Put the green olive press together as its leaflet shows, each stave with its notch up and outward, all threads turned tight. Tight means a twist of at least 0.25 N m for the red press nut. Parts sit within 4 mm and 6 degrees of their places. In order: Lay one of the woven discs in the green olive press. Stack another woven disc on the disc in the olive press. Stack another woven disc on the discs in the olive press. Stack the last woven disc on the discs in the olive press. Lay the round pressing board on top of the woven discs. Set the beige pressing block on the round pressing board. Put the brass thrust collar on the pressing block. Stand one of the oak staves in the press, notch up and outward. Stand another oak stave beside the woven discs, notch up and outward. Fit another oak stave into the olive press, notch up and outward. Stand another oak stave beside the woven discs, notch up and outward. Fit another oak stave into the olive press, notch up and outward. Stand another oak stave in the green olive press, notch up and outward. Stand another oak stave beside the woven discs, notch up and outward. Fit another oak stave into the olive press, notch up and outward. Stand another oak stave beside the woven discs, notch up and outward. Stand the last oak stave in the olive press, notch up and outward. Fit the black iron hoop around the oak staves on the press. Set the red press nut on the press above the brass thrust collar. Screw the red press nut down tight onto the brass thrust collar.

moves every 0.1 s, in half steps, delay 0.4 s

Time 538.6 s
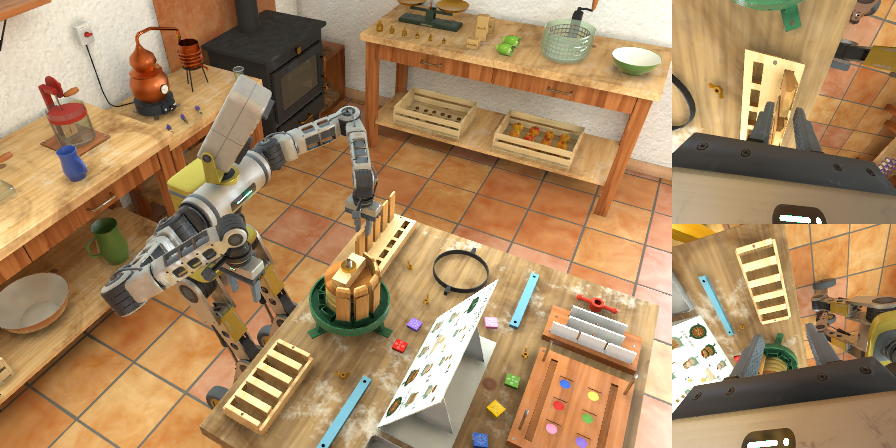C543 R435758465500600500413500550058e372732445 L512808574500600500413500550028e502743645

hold
hold
hold
hold
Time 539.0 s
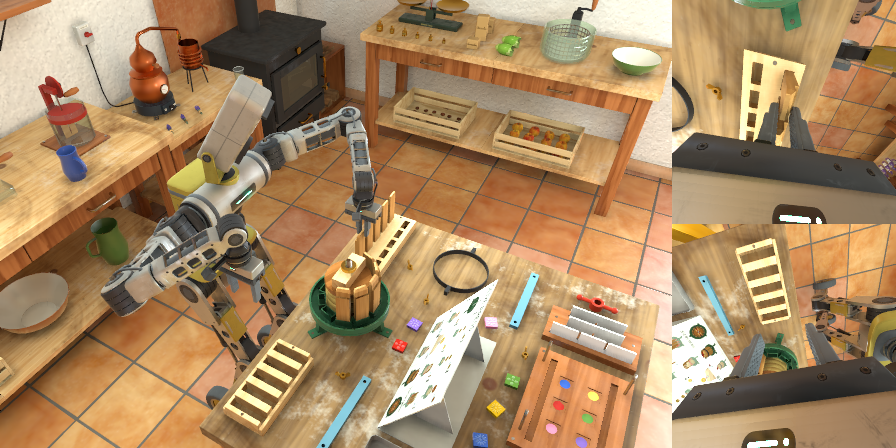C543 R435758465500600500413500550058e372732445 L512809574500600500413500550010e502743645

L500470500e496482502
L498438496500498500500
L486424482500490500500
L471428465500480500500
L454434442500468500500
L440442424500458500500e514448425
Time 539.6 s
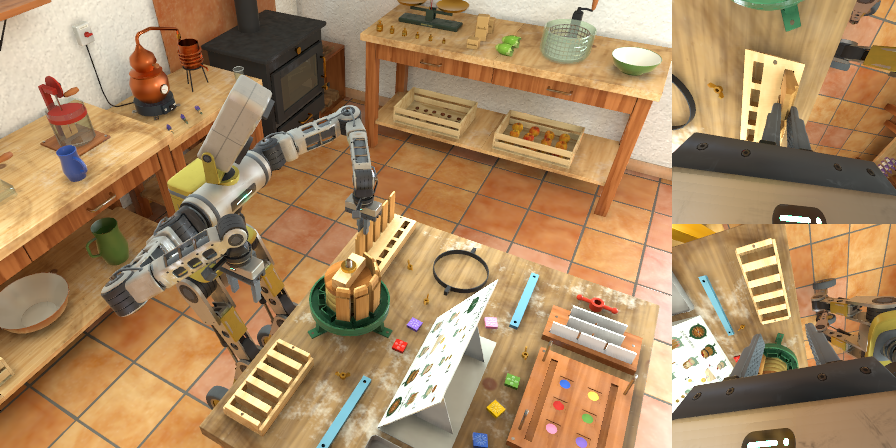C543 R435758465500600500413500550058e372732445 L512805574500600499413500550010e502742645

L430454411502454501500
L425464407500452500500
L423478403499450502500
L423490403499450502500e494460390
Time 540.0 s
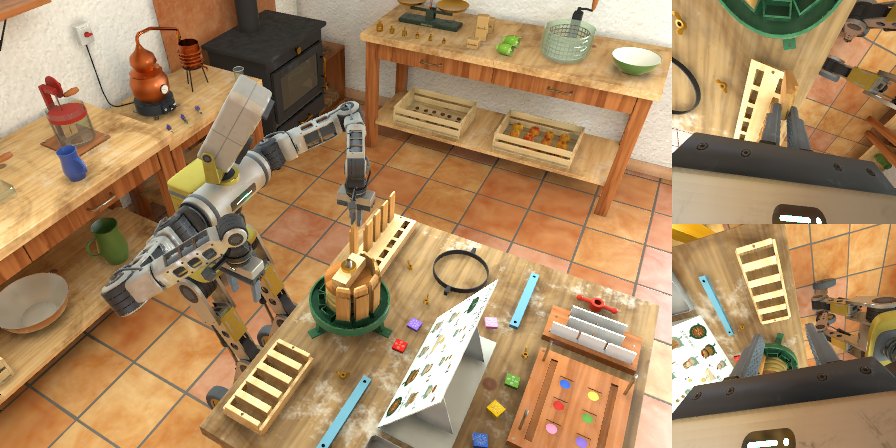C543 R435758465500600500413500550058e372732445 L504790565500600500406501533010e503735640

L424496402499450502500e484462387
L428498397498450499500e475470385
L440498391498452499500e469482383
L455498385497452500500e461490387
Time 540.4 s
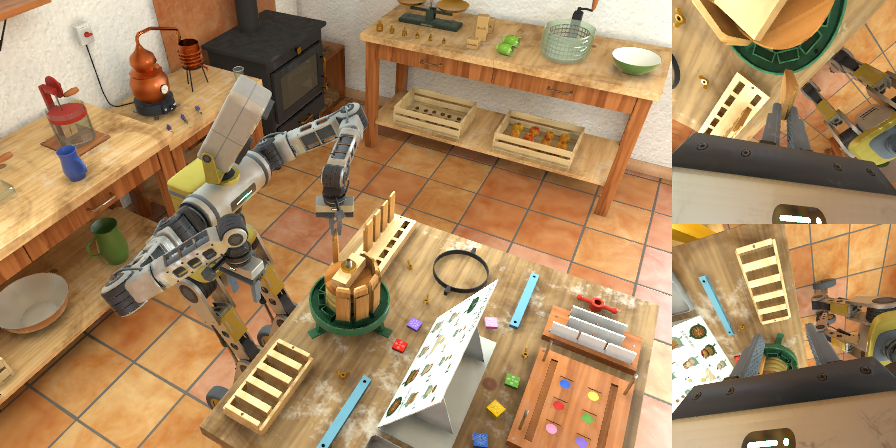C543 R435758465500600500413500550058e372732445 L488783546500600500400500498010e504724619

L480500381497452500500e457502394
L505502385497454500500e457512404
L530502412497462500500
L547502445498470499500
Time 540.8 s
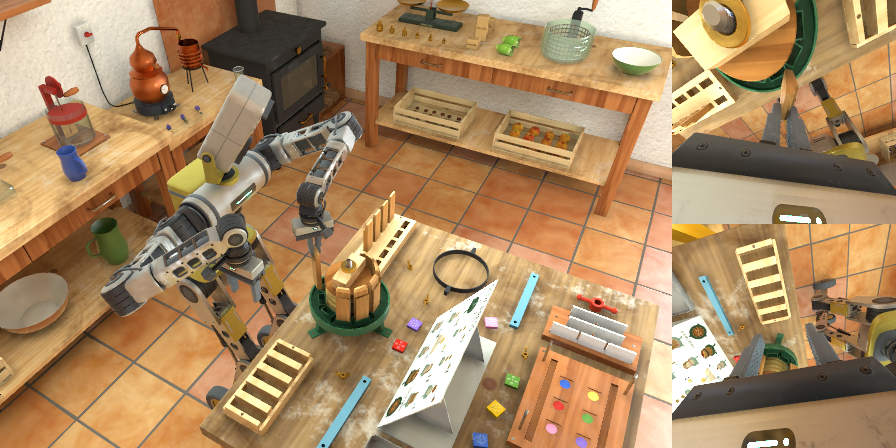C543 R435758465500600500413500550058e372732445 L473783524501600501407501463010e499718593

L553504483498482499500
L548506509
L530504513
hold
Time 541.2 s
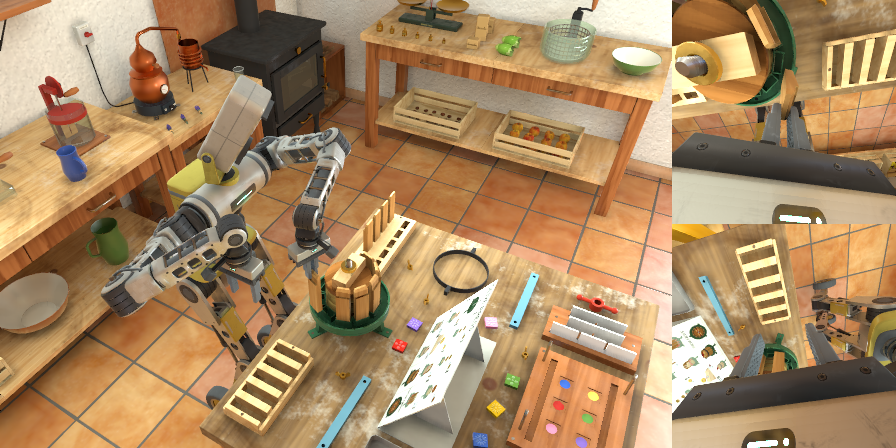C543 R435758465500600500413500550058e372732445 L475783503500600500422500437010e490720574

hold
hold
L499502502
L499504502
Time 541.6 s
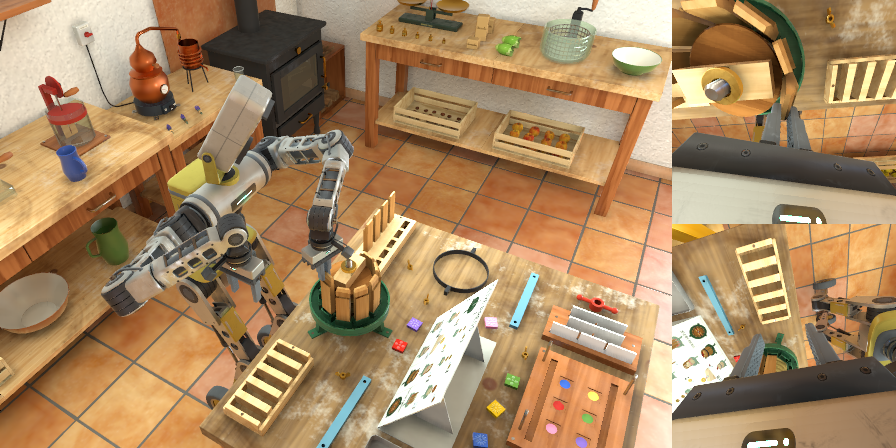C543 R435758465500600500413500549058e372732445 L482784503500600500426500433010e492722574

L499508502
L500512500
L500520500
L500526500
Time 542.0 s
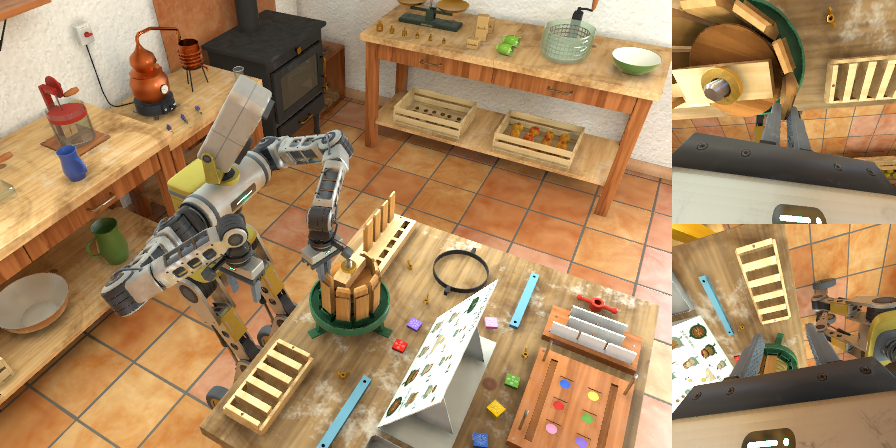C543 R435758465500600500413500550058e372732445 L482784503500600500426500433010e492722574

L500528500
L500526500e501506496
L500518500
R500500500
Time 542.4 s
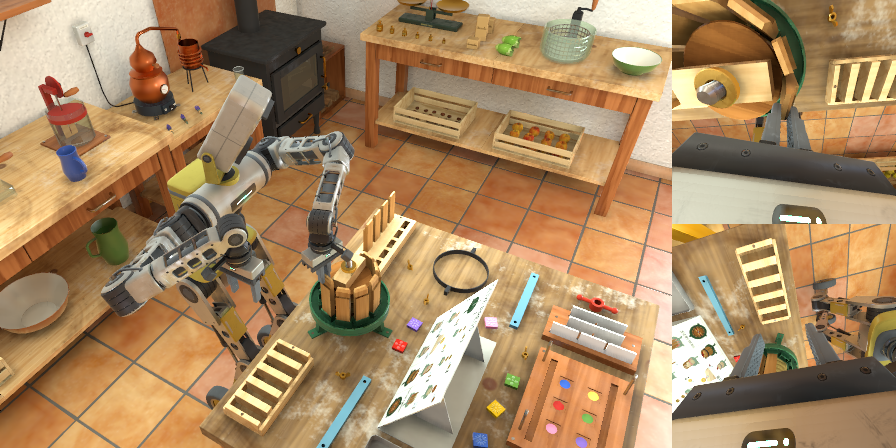C543 R435758465500600500413500550058e372732445 L482788503500600500426500433010e492723574

hold
hold
L500500500500500500510
L498500499500500500507
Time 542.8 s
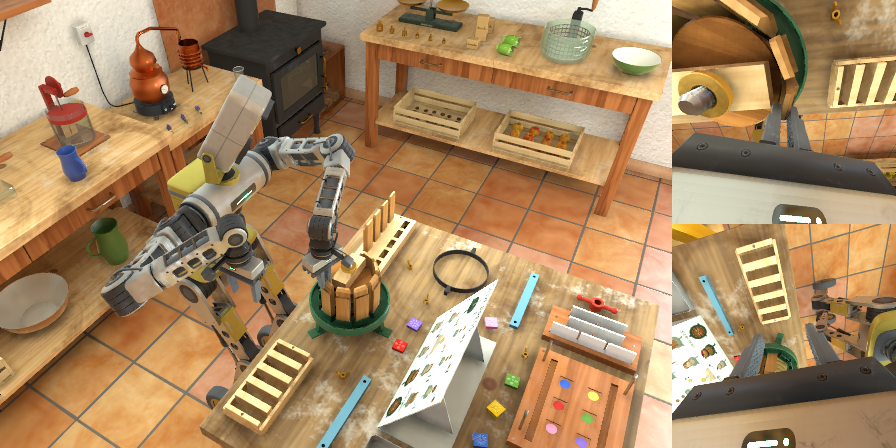C543 R435758465500600500413500550058e372732445 L482792503500600500426500433010e493725573

hold
hold
hold
hold
hold
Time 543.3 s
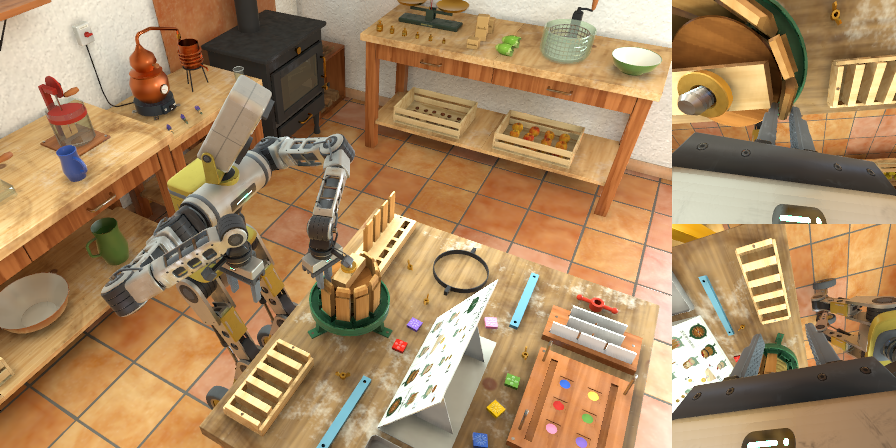C543 R435758465500600500413500550058e372732445 L482792503500600500426500433017e493725573

L500470500
L502442504500502500511
L509444522500510500500
L519468547502520501500e518480546
L533486576502532501500e531486574
L543496598500542500500e540496599
L546502614500548500500e541506614
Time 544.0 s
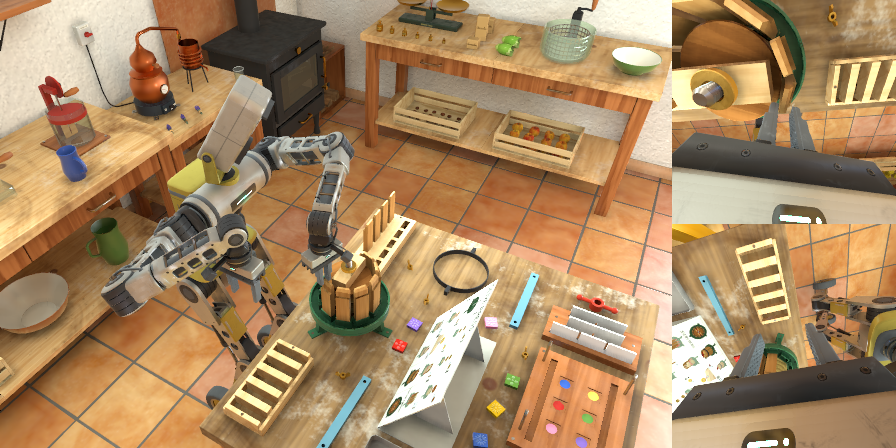C543 R435758465500600500413500550058e372732445 L482786503500600500425500433025e492723574

L548506618500550500500e533514618
L548516618502552501500e524522619
L548526618502552501500e517530616
L548536615503550500500e508536614
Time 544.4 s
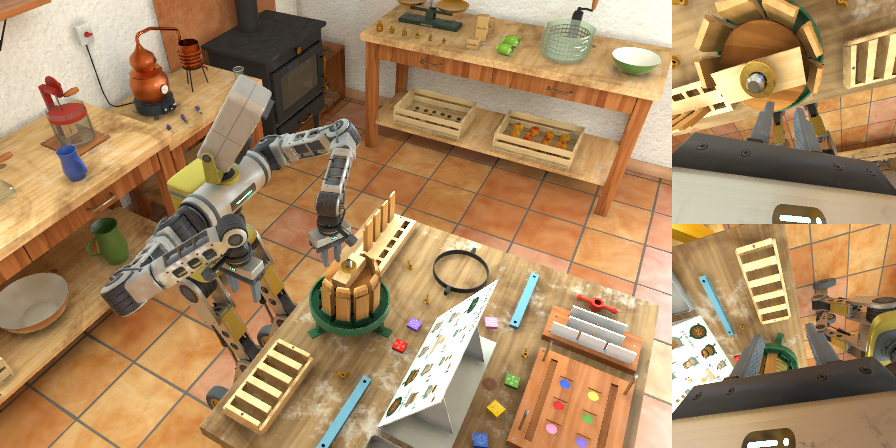C543 R435758465500600500413500550058e372732445 L489782518500600500413500451028e498720589

L546540614501550498500e499542610
L545542612501552498500e489544610
L546542611502550501500e480544605
L544540604502548501500e474544593
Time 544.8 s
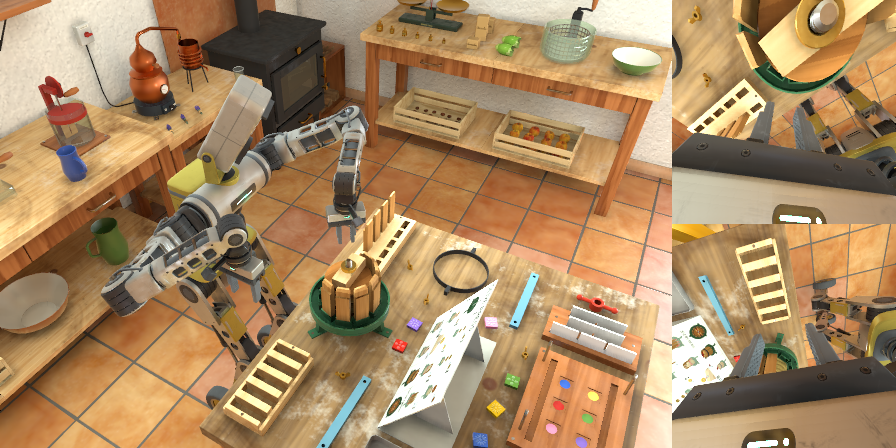C543 R435758465500600500413500550058e372732445 L499785542500600499401500487028e504724615

L540536596501544498500e469536580
L530526576501534498500
L521518551500524500500
L511510526502514501500
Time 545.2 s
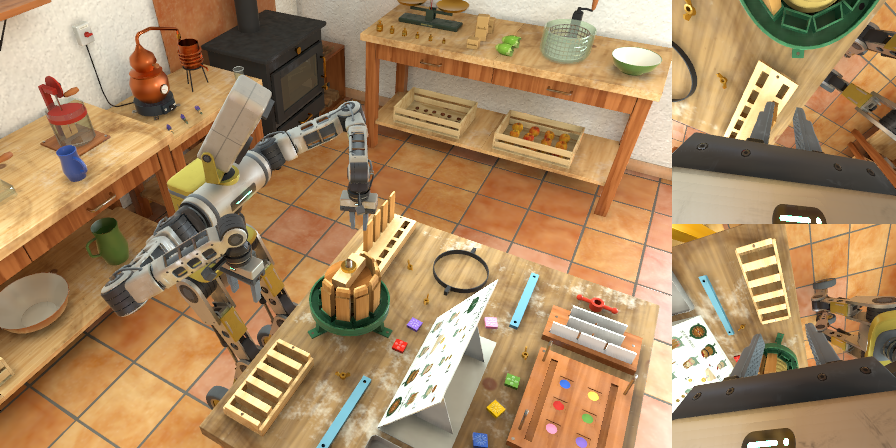C543 R435758465500600500413500550058e372732445 L510794566500600499403500524028e503734638

L504504508
L500500500501500498500
hold
hold
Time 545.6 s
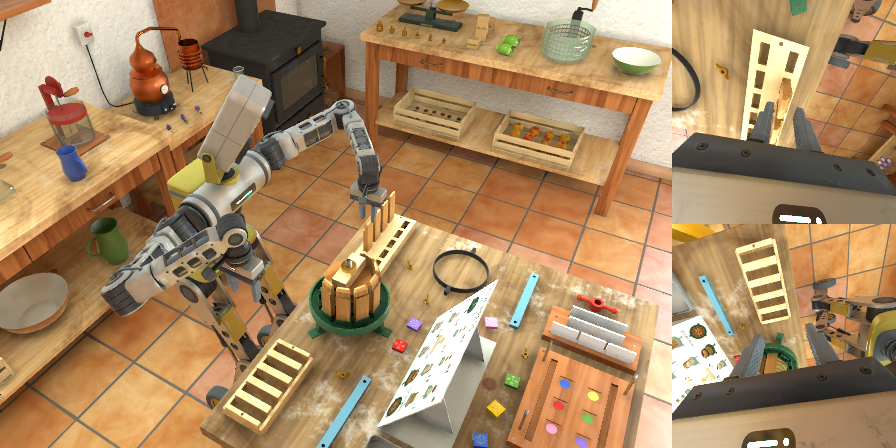C543 R435758465500600500413500550058e372732445 L517800583500600499412500548028e497740652

L501518498
L501536498
L500544500
L500538500
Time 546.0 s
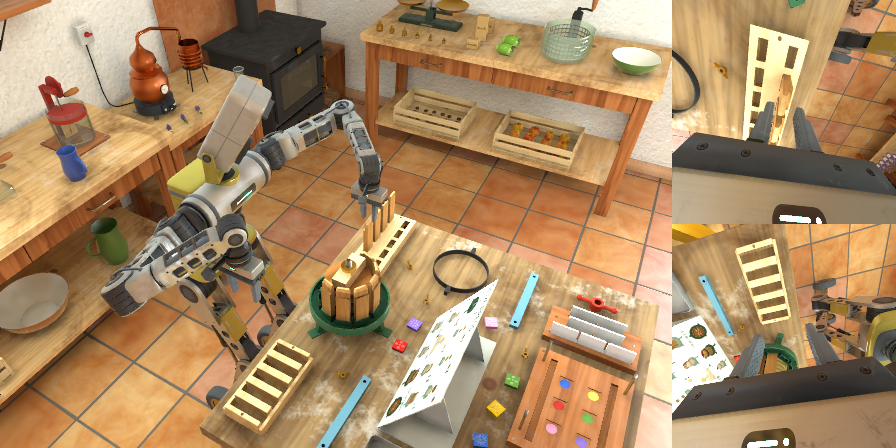C543 R435758465500600500413500550058e372732445 L517800584500600500413500550028e497741653

L500522500
L500508500
hold
hold
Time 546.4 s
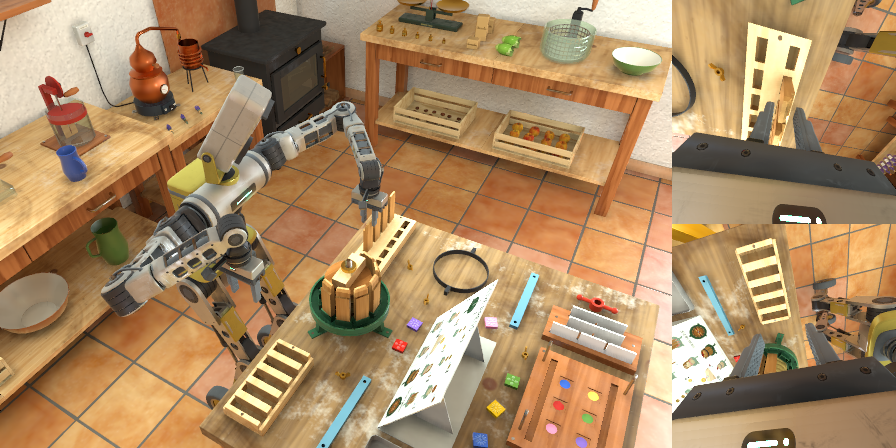C543 R435758465500600500413500550058e372732445 L517806584500600500413500550028e498742653

L500498500500500500472
hold
hold
L500500500
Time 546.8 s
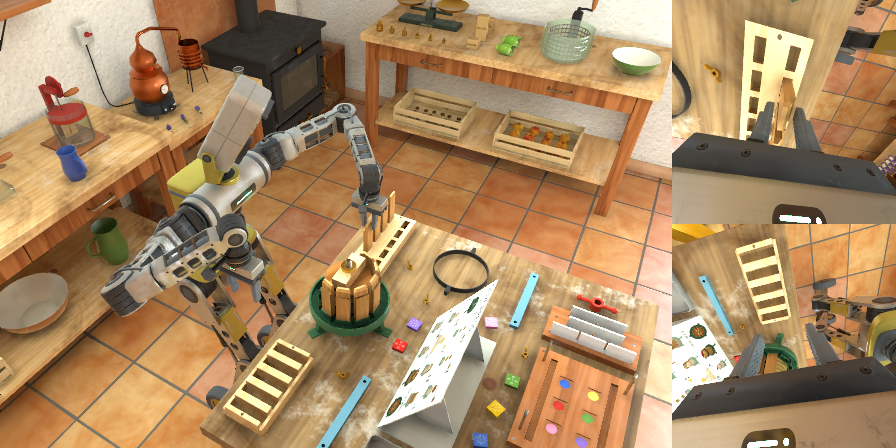C543 R435758465500600500413500550058e372732445 L517809584500600500413500550028e498743652

hold
hold
L500468500
L498438496
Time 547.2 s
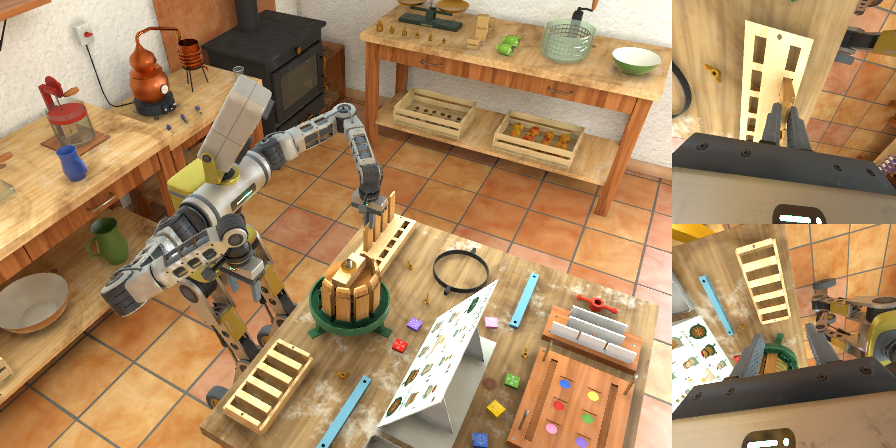C543 R435758465500600500413500550058e372732445 L517809584500600500413500550010e498743652

L486428479500494500500
L470434457500488500500e512462469
L452442431500484500500e521456446
L438450413500480500500e526454427
L433458403500476500500e527456412
